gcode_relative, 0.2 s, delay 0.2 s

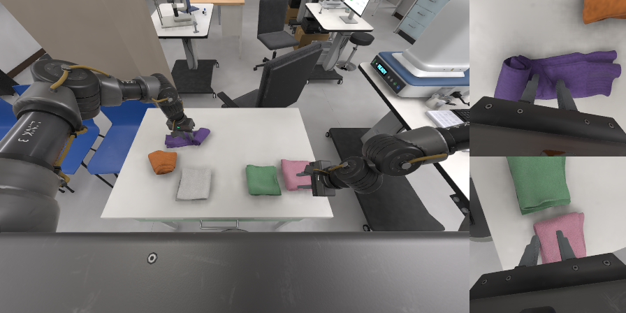R 357 -251 883, 31 31 -90, 94 0 33, 34. L 623 235 819, 5 -7 -100, 19 98 -6, 34. Base. Camera 119 0 1433, 53 0 -85, 0 -100 0

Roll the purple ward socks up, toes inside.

T2 G91 G1 X-0.6 Y-2.5 Z-0.2 A-0.3 B0.0 C0.1 S26.4
